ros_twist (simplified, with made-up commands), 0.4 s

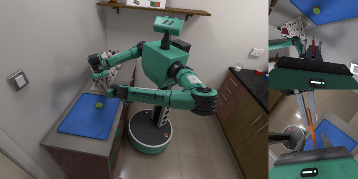R 561 6 320, -8 49 -87, 99 14 0, 58. L 555 61 344, 12 -86 -49, 99 14 0, 11. Base. Camera 783 695 900, -44 -64 -63, -85 52 7

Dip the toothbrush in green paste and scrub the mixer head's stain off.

right_twist: {linear: {x: -0.005, y: 0.025, z: 0.012}, angular: {x: -0.39, y: -0.06, z: 0.00}}
right_gripper: {position: 0.058}
left_twist: {linear: {x: 0.001, y: -0.001, z: 0.002}, angular: {x: 0.20, y: -1.67, z: -0.96}}
left_gripper: {position: 0.000}
cmd_vel: {linear: {x: 0.000, y: 0.000}, angular: {z: 0.000}}
